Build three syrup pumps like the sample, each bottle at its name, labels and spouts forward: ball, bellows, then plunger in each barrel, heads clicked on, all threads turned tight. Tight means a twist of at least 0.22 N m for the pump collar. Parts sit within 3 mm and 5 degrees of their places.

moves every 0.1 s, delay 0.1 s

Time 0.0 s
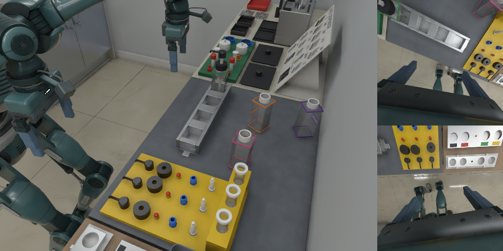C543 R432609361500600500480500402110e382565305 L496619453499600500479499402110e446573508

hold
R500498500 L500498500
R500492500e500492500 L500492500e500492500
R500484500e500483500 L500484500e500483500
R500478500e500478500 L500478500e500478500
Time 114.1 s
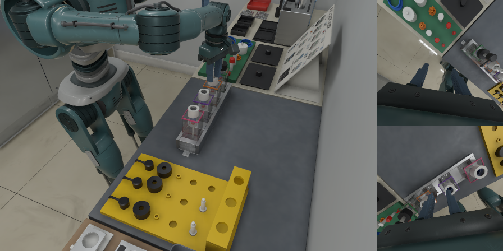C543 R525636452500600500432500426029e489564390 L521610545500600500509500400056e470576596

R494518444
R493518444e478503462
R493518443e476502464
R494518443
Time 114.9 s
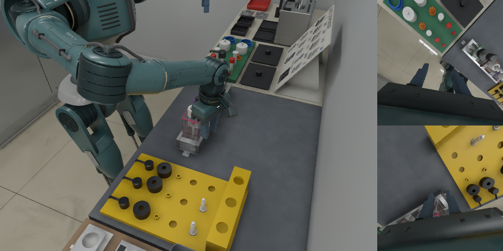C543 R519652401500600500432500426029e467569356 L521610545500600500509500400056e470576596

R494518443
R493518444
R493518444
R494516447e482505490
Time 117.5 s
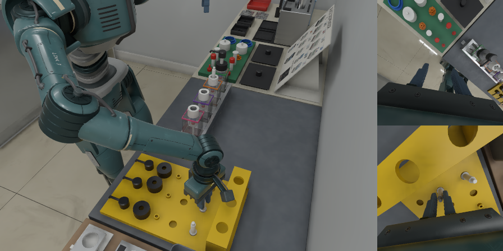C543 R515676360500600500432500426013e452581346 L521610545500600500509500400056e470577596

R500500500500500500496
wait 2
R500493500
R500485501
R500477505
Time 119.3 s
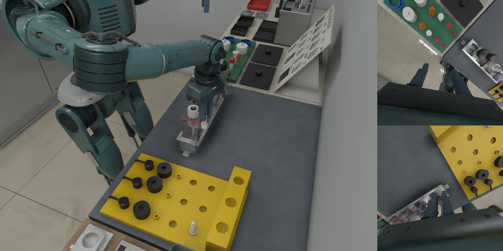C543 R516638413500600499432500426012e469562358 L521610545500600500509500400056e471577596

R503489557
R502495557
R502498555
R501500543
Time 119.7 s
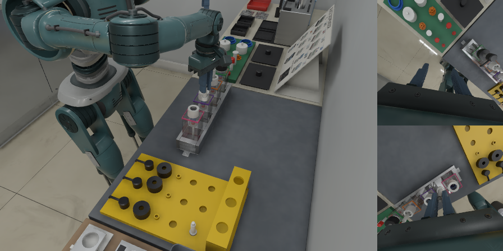C543 R517632438500600499432499426012e481560374 L521610545500600500509500400056e471577596

R501500529
R500500514
R500500504
hold
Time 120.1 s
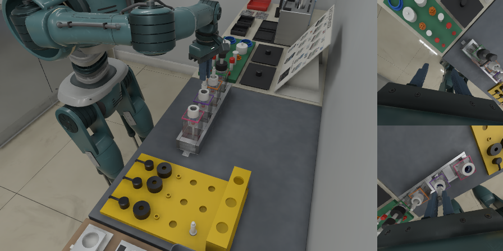C543 R517632452500600500432500427012e487561385 L521610545500600500509500400056e471577596

hold
hold
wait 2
R500506500
R501512500
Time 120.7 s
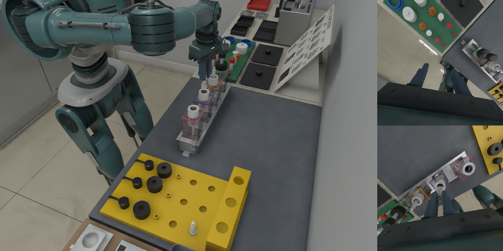C543 R517633452500600500432500426012e487561385 L521610545500600500509500400056e471577596

R501513500
R500511500
R500511500
R500511500
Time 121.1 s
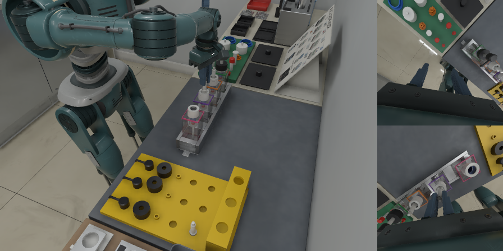C543 R518638452500600500432500426012e487564385 L521610545500600500509500400056e471577596

R500509500
R500505500500500500514
R500502500
hold
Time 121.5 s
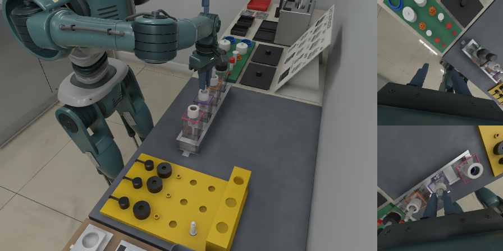C543 R518641452500600500432500426020e487566386 L521610545500600500509500400056e471577596

hold
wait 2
R500486500
R500474498
R498475483500500499503e491482483
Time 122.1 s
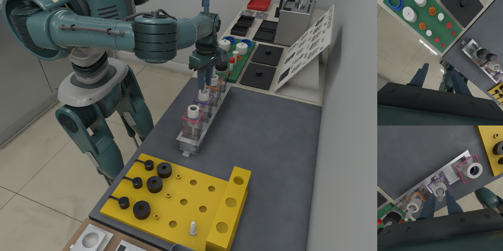C543 R518639452500600500432500426026e487565385 L521610545500600500509500400056e471577596

R496485467e485486471
R496500454
R495513448
R494518446
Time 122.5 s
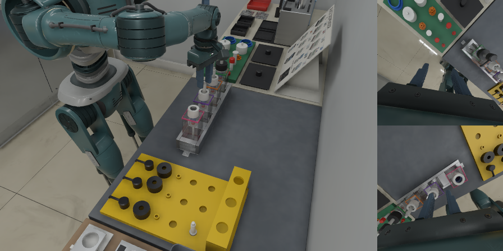C543 R516633439501600500432501426029e481560374 L521610545500600500509500400056e470577596

R495518446
R495519446
R494519446
R494518446e470505474
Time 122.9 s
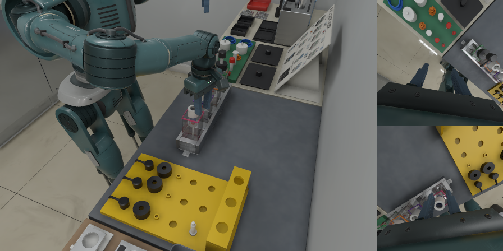C543 R514641415501600500432501426029e469564358 L521610545500600500509500400056e470577596

R495518447500500501500e473505479
R495518445e471506480
R494519445
R495518446
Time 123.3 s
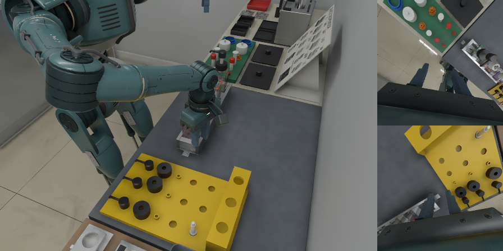C543 R512649391500600500432500426029e456567348 L521610545500600500509500400056e470577596

R495517447
R495518447
R495518446
R495518447
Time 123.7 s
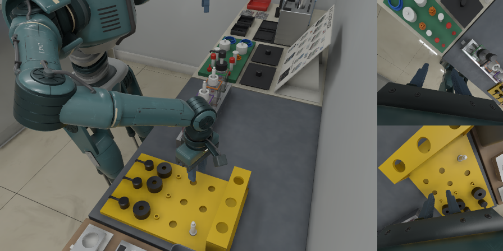C543 R510657366500600500432500426029e445571342 L521610545500600500509500400056e471577596

R495517451e491506497
R496513462
R498508474
R499504487
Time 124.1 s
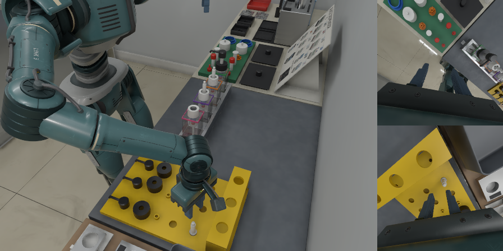C543 R508664346500600500432500426029e441574340 L521610545500600500509500400056e470577596

hold
R500500500
hold
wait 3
R500508500
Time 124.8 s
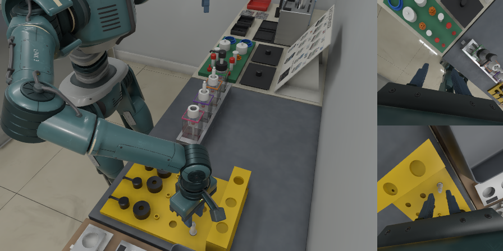C543 R507665342500600500432500426029e440575340 L521610545500600500509500400056e470577596

R501515500
R501518500
R500517500
R500515500
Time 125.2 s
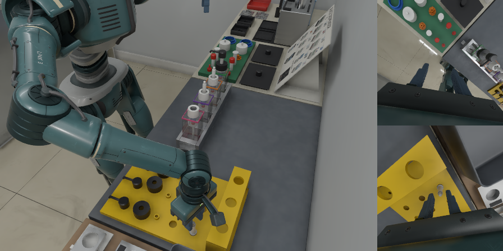C543 R508671342500600500432500426029e442578341 L521610545500600500509500400056e470577596

R500512499
R500507500
hold
hold
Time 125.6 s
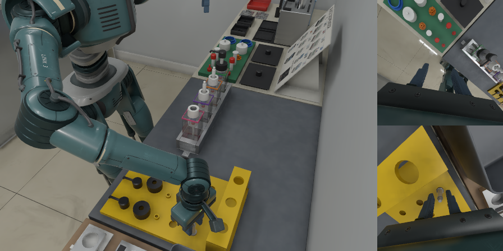C543 R508676342500600500432500426029e443581342 L521610545500600500509500400056e470577596

R500500500500500500481
hold
hold
hold
hold
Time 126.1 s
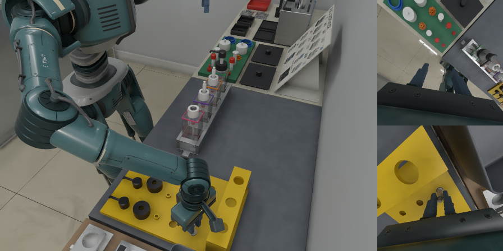C543 R508676342500600500432500426013e443581342 L521610545500600500509500400056e470577596

R500500500500500500496
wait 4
R500493500
R500485501
R500478504
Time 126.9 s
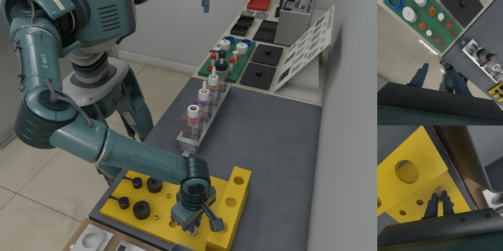C543 R508675342500600500432500426012e443580342 L521610545500600500509500400056e470577596

R500475511
R501474527
R501475542e503484500
R500476549
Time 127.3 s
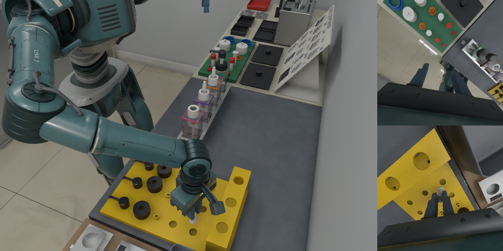C543 R508664348500600500432500426012e440575340 L521610545500600500509500400056e470577596

R500477552
R501478552
R501478552
R501478551
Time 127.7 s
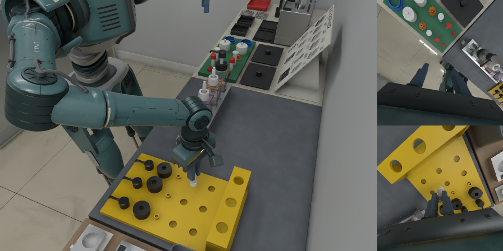C543 R508654371500600500432500426012e444569342 L521610545500600500509500400056e470577596

R501477552e523487512
R500477552
R500478551
R501478551
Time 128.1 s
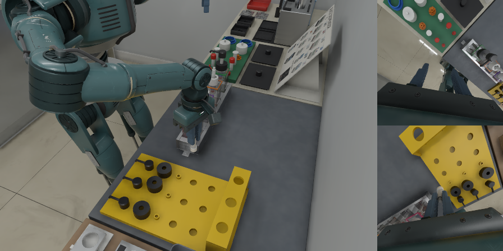C543 R508644394500600500432500426012e454564347 L521610545500600500509500400056e470577596

R501478551
R501482551
R500488549e528491527
R500493539
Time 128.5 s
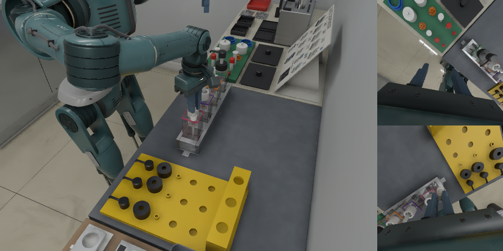C543 R508634417500600500432500427012e467560356 L521610545500600500509500400056e470577596

R501497527
R500500513
R500500503
hold
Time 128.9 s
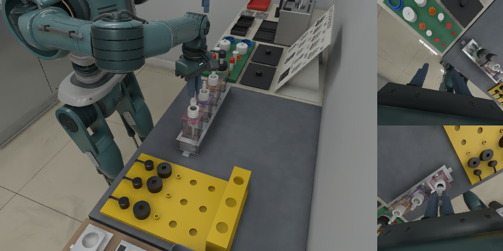C543 R508633429500600500432500426012e474559364 L521610545500600500509500400056e470577596

hold
hold
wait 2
R500506499
R501512499
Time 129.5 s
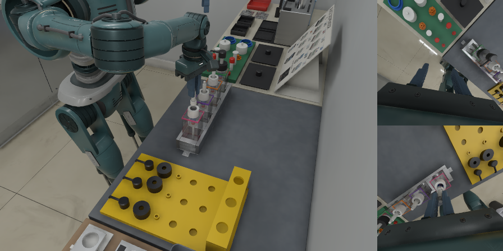C543 R508633429500600500432500426012e474559364 L521610545500600500509500400056e470577596

R501513500
R500511500
R500511500
R500511500
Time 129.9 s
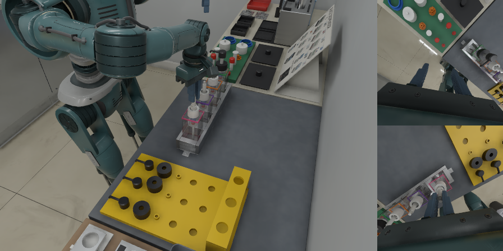C543 R508638429500600500432500426012e475561365 L521610545500600500509500400056e470577596

R499509500
R500506500500500500514
hold
hold
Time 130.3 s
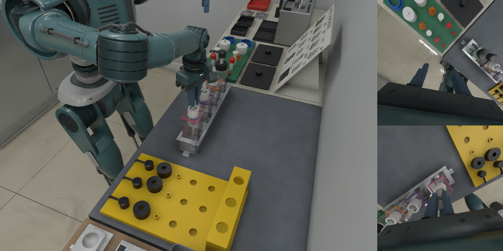C543 R508642429500600500432500427013e475564365 L521610545500600500509500400056e470577596

hold
hold
hold
R500486500
R498473498500500500536
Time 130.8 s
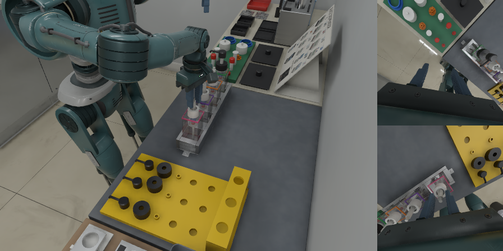C543 R508642429500600500432500426026e475564365 L521610545500600500509500400056e470577596

R492472484500499500500
R485480469500498500500
R479497457500497500500e465495469
R476513452500497500500
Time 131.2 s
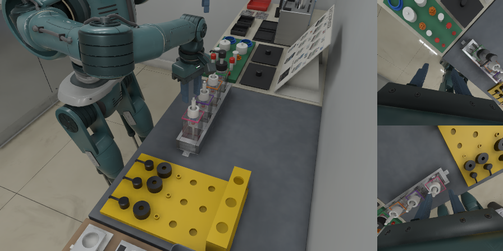C543 R505631422500600500433500426046e468558358 L521610545500600500509500400056e470577596

R476524453500497500500
R477530455500497500500
R477532456499497501500
R477532456499497501500e460512482
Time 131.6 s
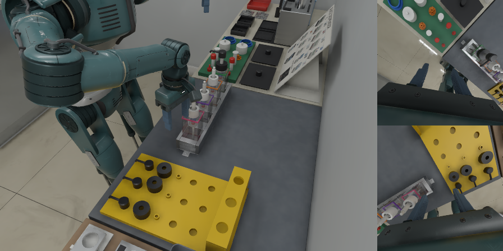C543 R495640401501600501437501422062e449563344 L521610545500600500509500400056e470577596

R478532456500497500500e460511486
R478532456500497500500
R477532455500497500500
R478531456499497500500
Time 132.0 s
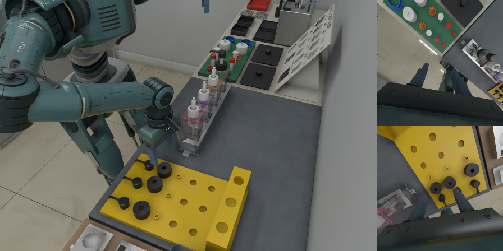C543 R485655381500600500441500419062e431569338 L521610545500600500509500400056e470577596

R478531457499497500500
R480529460500497500500
R484523468
R489514479499499500500
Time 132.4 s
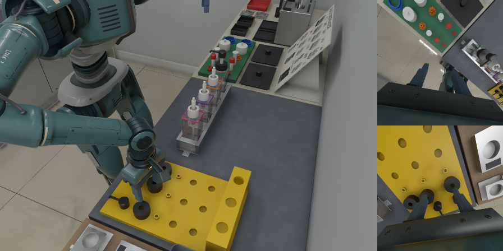C543 R475668362500600500445500417062e417573336 L521610545500600500509500400056e470577596

R494507489
hold
R500500500500500500500
hold
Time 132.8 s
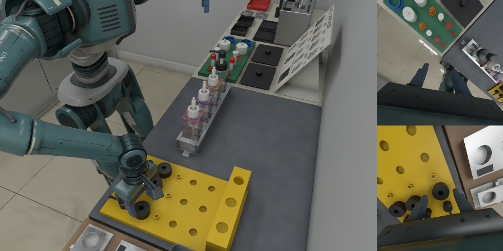C543 R472672357500600500446500416062e414574336 L521610545500600500509500400056e470577596

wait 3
R499509500
R497518501
R497520501e505511501
R499516500e501512501
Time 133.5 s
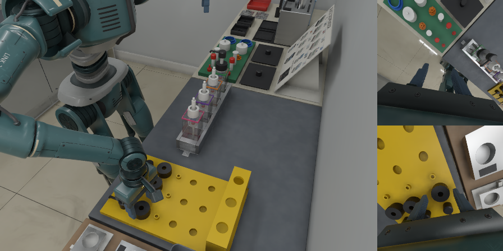C543 R472676357500600500446500416062e415575336 L521610545500600500509500400056e470577596

R500509500e501508501
hold
hold
R500500500500500500476
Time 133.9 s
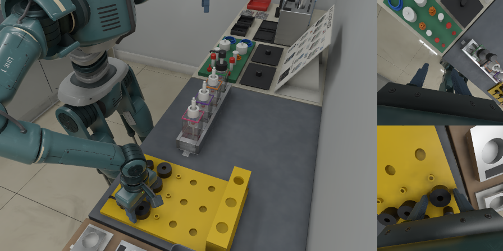C543 R471681357500600500446500416062e416579337 L521610545500600500509500400056e470577596

hold
hold
hold
hold
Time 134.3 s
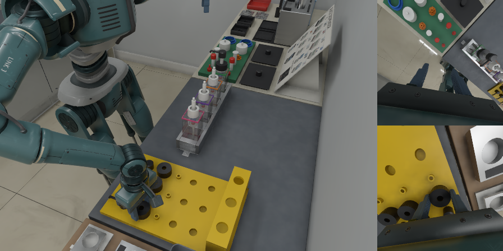C543 R471681357500600500446500416047e416579337 L521610545500600500509500400056e470577596

hold
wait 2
R502485503500499500500
R505471510500498500500
R511465525500496500500
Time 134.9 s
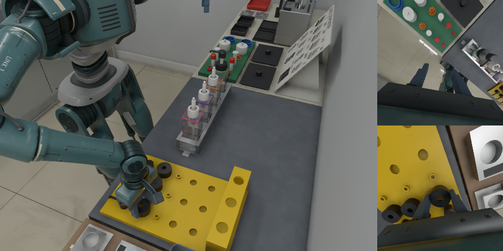C543 R472676358500600500447500415046e415578336 L521610545500600500509500400056e470577596

R518466538500494500500
R522466545500493501500
R523467547500492501500e537491502
R522468546500492500500
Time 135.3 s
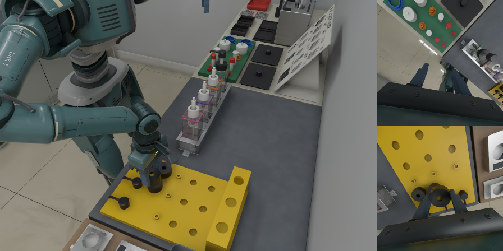C543 R480661375500600500455500411046e421575336 L521610545500600500509500400056e470577596

R522467546501492500500
R522467547501492500500
R522467546500492500500
R523467546500492500500e547483520
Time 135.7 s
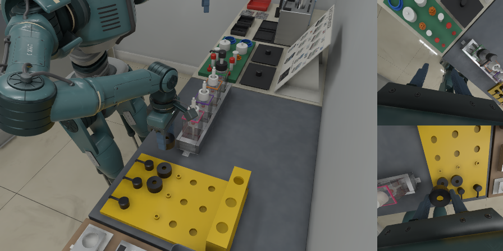C543 R490646396500600500466500406046e439571340 L521610545500600500509500400056e470577596

R523468546501492500500 Le500500500
R523470548501492500500
R523474549500492500500
R525484552500491500500
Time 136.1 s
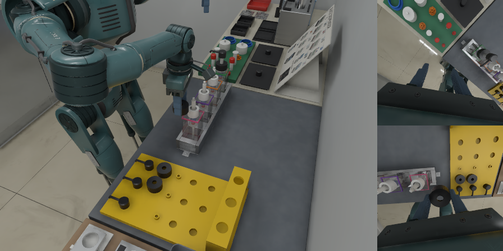C543 R500632417500600500478500402046e460565350 L521610545500600500509500400056e470577596

R526495554500490500500e542496543
R526500554500491499500e538498547
R527501555501491499500
R526501556501490500500
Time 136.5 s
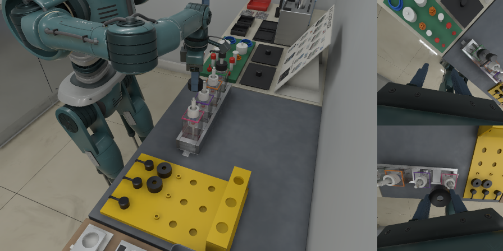C543 R509630438500600499490499400046e479562370 L521610545500600500509500400056e470577596

R526501554500490499500
R526501554501491499500
R525501551501492499500
R521501540500493499500
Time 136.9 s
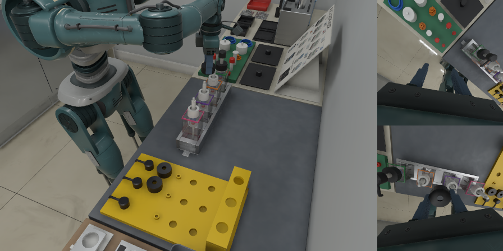C543 R520630462499600500505500400046e490565394 L521610545500600500509500400056e470577596

R514501527500495499500
R507501513
hold
hold
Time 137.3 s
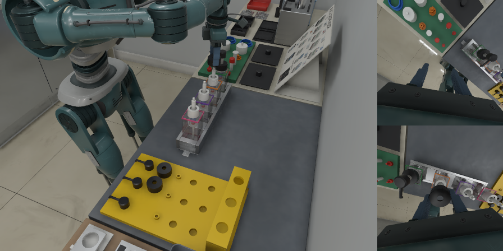C543 R527630476500600500512500401046e492567409 L521610545500600500509500400056e470577596

R501500499
hold
hold
hold
R500507499
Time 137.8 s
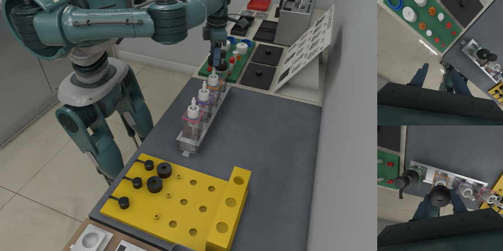C543 R527630475500600500512500401046e493567408 L521610545500600500509500400056e470577596

R501514499
R501518499
R500520500
R500522500
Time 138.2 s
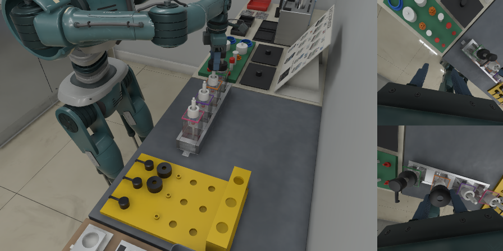C543 R527635475500600500512500401046e493569409 L521610545500600500509500400056e470577596

R500521500
R500517500
R500514500
R500510500
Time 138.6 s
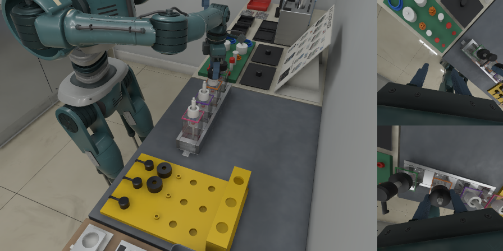C543 R527644475500600500512500401046e493574409 L521610545500600500509500400056e470577596

R500507500500503500500
R500505500500522500500
R500504500500543500500
R500502500500552500500
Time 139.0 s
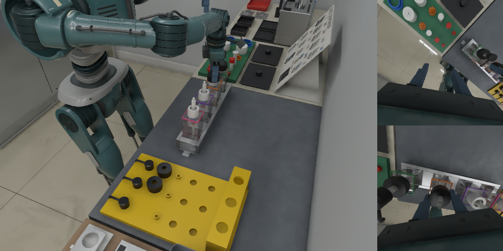C543 R527647475500600500498500400046e492576410 L521610545500600500509500400056e470577596

R501502500500554500500
R501502500500554500500
R501502499500554499500
R501502499500554499500
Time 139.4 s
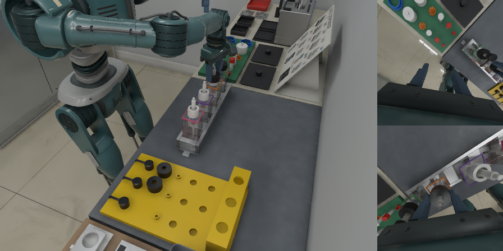C543 R527647475500600500427500432046e492576410 L521610545500600500509500400056e470577596

R501502499500555500500
R501502499500555500500
R501502499499554500500
R501502499499554500500
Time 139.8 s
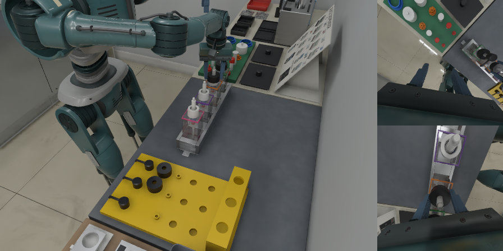C543 R527647475500600500400500497046e492576410 L521610545500600500509500400056e470577596

R501502499499554499500
R501502499499554500500
R501502499499554500500
R500502499499554500500
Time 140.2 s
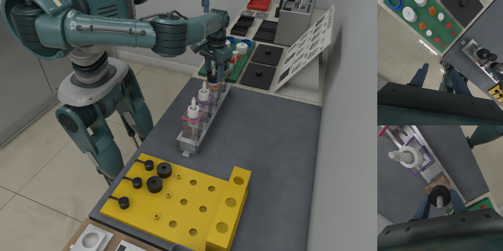C543 R527647475500600501437499577046e493576410 L521610545500600500509500400056e470577596

R500502499499554500500e500495501
R500502499499554500500
R500502499499554500500
R501502499499554500500
